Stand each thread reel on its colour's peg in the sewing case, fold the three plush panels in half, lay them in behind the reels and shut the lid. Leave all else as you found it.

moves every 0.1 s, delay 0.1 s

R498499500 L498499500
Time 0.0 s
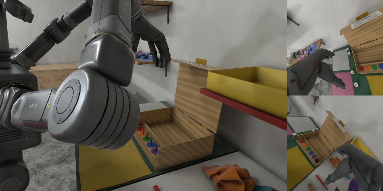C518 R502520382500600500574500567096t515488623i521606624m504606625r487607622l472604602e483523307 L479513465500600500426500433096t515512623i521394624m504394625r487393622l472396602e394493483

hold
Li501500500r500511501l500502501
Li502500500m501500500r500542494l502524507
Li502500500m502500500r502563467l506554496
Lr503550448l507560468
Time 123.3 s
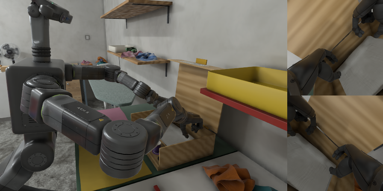C518 R552600425521597515578474557034t515522624i524571625m506571625r490540566l478539559e489555332 L536602464526596504404527488035t515478625i523429625m506428625r490460566l478461559e452553523

R485473495498500505500 L486473495497500505500
R484473494497500505500 L484473493498500505500
R484474493497500505500 L483474493498500505500e500482502
R486479495498500504500 L485479494498500504500
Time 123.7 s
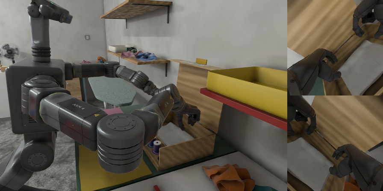C518 R547590423515598513579481558034t515522624i524571625m506571625r490540566l478539559e488550330 L531592462519598501403519487035t515478625i523429625m506428625r490460566l478461559e451547524

R489486496499500503500 L489486496499500503500
R493492498 L494493499
L497496500
R499498501
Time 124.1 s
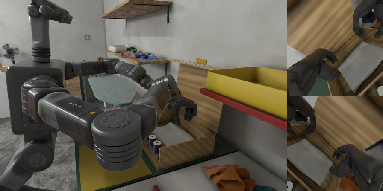C518 R542584421510599511580485558034t515522624i524571625m506571625r490540566l478539559e487547329 L526586460515599499402515487035t515478625i523429625m506428625r490460566l478461559e451543525

hold
hold
hold
B496499500
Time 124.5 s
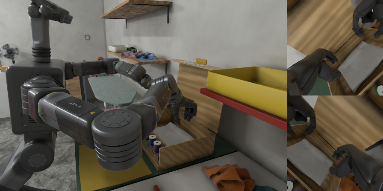C518 R542584421510599511580485558034t515522624i524571625m506571625r490540566l478539559e487547329 L526586460515599499402515487035t515478625i523429625m506428625r490460566l478461559e451543525

B485497500
B469495500
B455493500
L494495497 B448492499
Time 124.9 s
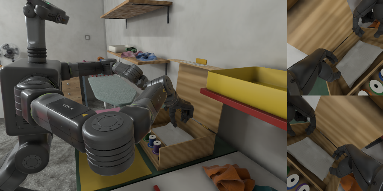C518 R536585417510599511580486558034t515522624i524571625m506571625r490540566l478539559e481547325 L520586456514599499402514487035t515478625i523429625m506428625r490460566l478461559e446542522

L497498500500500500500 B446491499
B453492499
B464494500
B480497500
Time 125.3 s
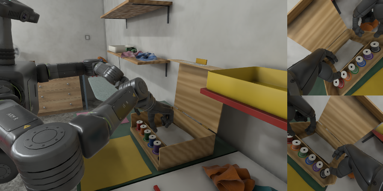C518 R515583404511599511580485558034t515522624i524571625m506571625r490540566l478539559e462547314 L499585444515599499402515487035t515478625i523429625m506428625r490460566l478461559e427543510

hold
hold
hold
L499498499
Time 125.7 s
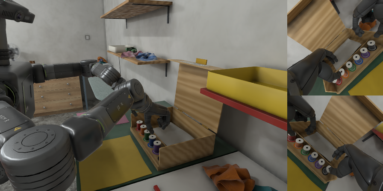C518 R514584404510599511580485558034t515522624i524571625m506571625r490540566l478539559e458547312 L498586444514599499402514487035t515478625i523429625m506428625r490460566l478461559e423543508

hold
hold
hold
hold
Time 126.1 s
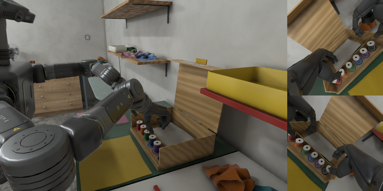C518 R513584403510599511580485558034t515522624i524571625m506571625r490540566l478539559e458547311 L497585443515599499402515487035t515478625i523429625m506428625r490460566l478461559e423542508

R492497508t500497500i500503500m500504500 L492497508t500503500i500497500m500498500
R484494515499500501500t500491500i500509500m500509500 L483493515499500501500t500508500i500491500m500492500
R475491524499500502500t500489500i500511500m500511500 L475490525499500502500t500511500i500488500m500489500
R470492529498500503500m500508500 L471490529498500503500t500509500
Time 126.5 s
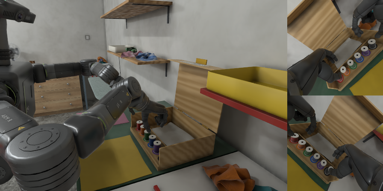C518 R511583406510599511581486558041t515519624i524575625m506575625r490540566l478539559e459547313 L495585446514599499402514487041t515481625i523425625m506425625r490460566l478461559e421542511

R468493531498500504500 L469491532498500504500i500496500e473494530
R469494531498500504500 L469492531498500504500e471494529
R470495531499499504500 L469494531499500504500e470496527
R469496531499499503500 L469495531499500504500e468498526
